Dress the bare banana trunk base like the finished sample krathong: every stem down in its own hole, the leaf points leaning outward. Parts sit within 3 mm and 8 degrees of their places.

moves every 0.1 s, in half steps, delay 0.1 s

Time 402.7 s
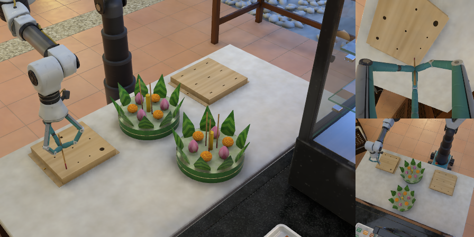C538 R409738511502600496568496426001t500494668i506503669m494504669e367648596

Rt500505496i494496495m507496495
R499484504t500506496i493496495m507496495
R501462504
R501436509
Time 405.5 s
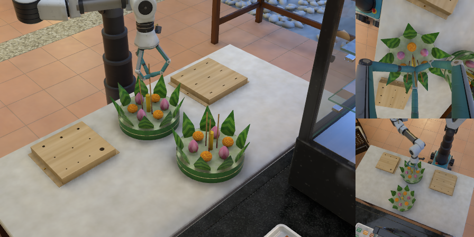C538 R476724587504600493553493416000t500494666i505503667m494504667e382650594

hold
hold
R499502504498500499500
R499506504496500501500
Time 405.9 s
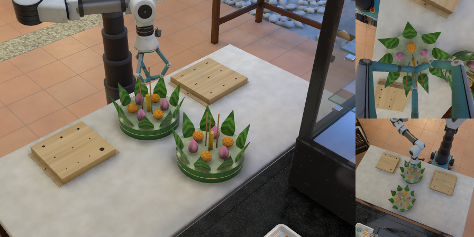C538 R476725587504600493553492416000t500494666i505503667m494504667e381650594

R499508504t500504498i493497496m507495495
R501506504
hold
hold
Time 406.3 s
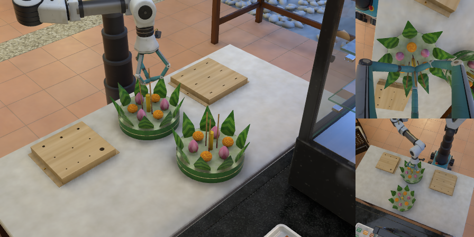C538 R476727587504600491553491416000t500494666i505503667m494504667e381651594

R499498502
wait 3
R501496502499500502500
R501494502
R501496502
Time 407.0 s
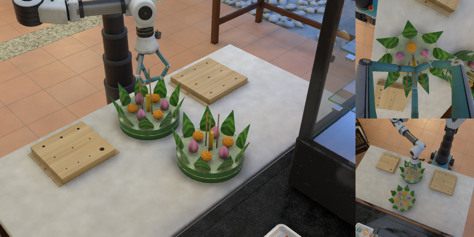C538 R476727587503600491553491416000t500494666i505503667m494504667e382651594

R499500504
R499502504502500501500
hold
R501498502
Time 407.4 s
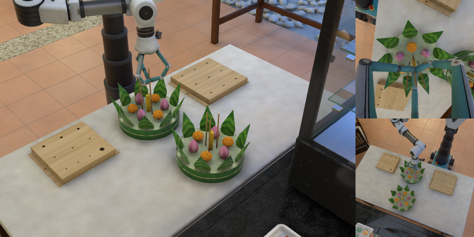C538 R475727587503600492553492416000t500494666i505503667m494504667e382651594

hold
hold
hold
R501498502498498499500
R501502502
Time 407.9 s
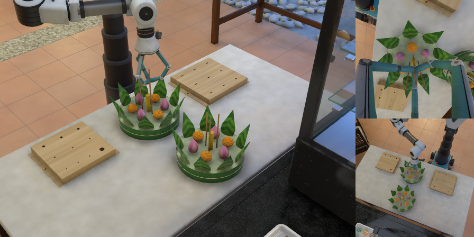C538 R476727587503600492553492416000t500494666i505503667m494504667e382651594

R499506504
R499508504
R499510504
R501510504
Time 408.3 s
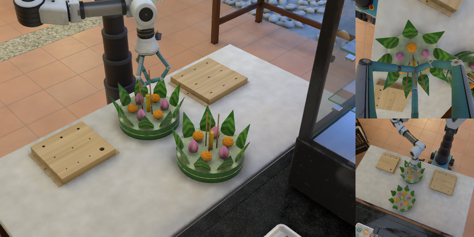C538 R476729587503600492554491416000t500494666i505503667m494504667e382652594

R501512504
R501512502
R499512502
R499510502
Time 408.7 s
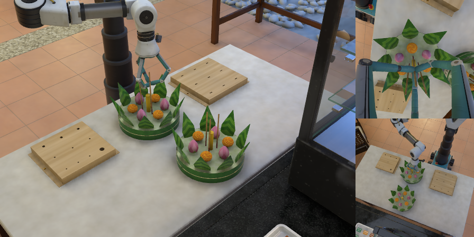C538 R476731587503600492554491416000t500494666i505503667m494504667e382653594

R499510502
R501510502
R501510504
R501510504
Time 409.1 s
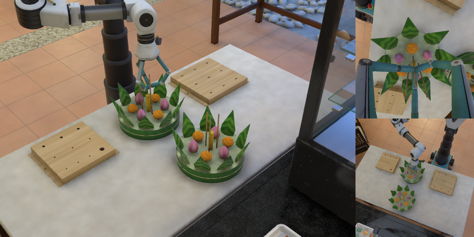C538 R476733587503600492554491416000t500494666i505503667m494504667e382654595

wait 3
Rt500502499i496499498m504498497
Rt500500501i499500500m501500500
Rt500499500i501500500m499500500
Rt500498500i502500500m499500500
Rt500498499i502501500m498501500
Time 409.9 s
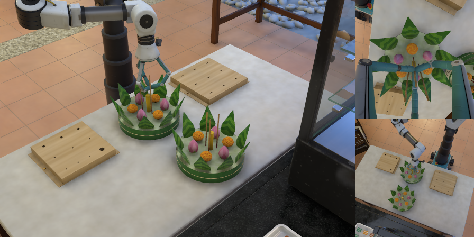C538 R476734587503600492554491416002t500492667i506503667m493504667e382654595

Rt500497500i502502500m498501500
Rt500493500i507504500m493504500
hold
Rt500496500
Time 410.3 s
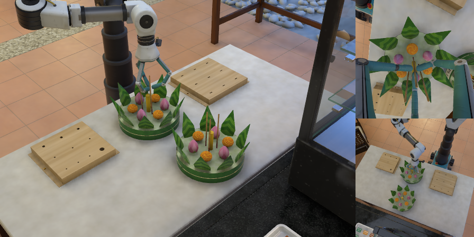C538 R476734587503600492554491416016t500485667i513507667m487508667e382654595

Rt500498501
R499482502t500499501
R499452502i500501500
R501412502e492460491
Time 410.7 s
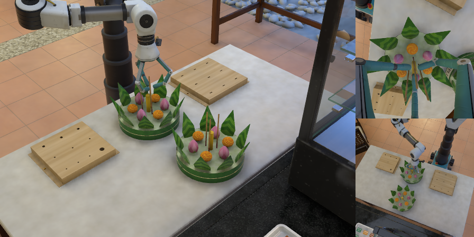C538 R476732587503600492554491416020t500483668i514508667m486508667e382653595

R501376504
R501364504
R499370504
R499404504
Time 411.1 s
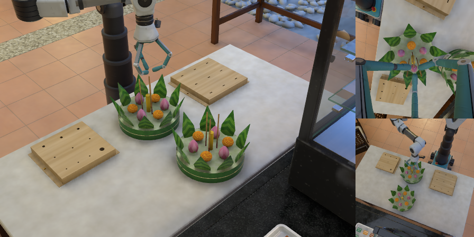C538 R476711587504600491554491416020t500483668i514508667m486508667e382644593

R499444504
hold
hold
R501498502
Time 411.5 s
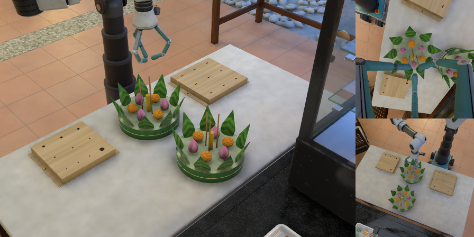C538 R475704587503600492554491416020t500483668i514508667m486508667e382642592

hold
hold
hold
hold
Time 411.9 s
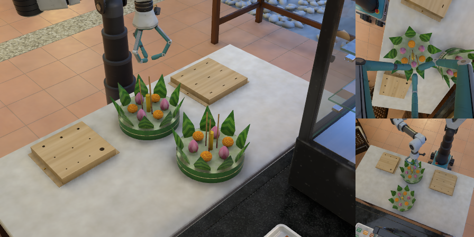C538 R476704587503600492554491416020t500483668i514508667m486508667e382642592

hold
hold
hold
hold
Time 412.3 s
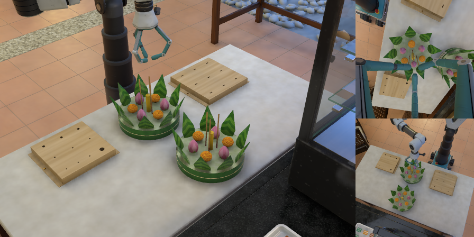C538 R476704587503600492554491416020t500483668i514508667m486508667e382642592

done
